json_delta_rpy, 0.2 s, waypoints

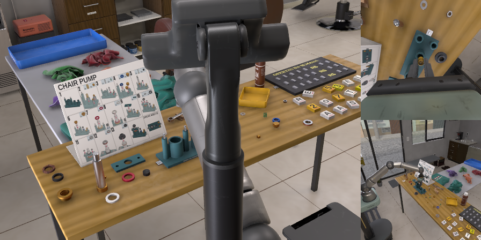R 653 -236 101, 0 0 -100, -86 -50 0, 15. Base. Camera -426 400 861, 76 -41 -51, -50 -86 -6

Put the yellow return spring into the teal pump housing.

{"arm": {"position": {"x": 0.5, "y": 0.1, "z": -6.5}, "grip": 0.00}}
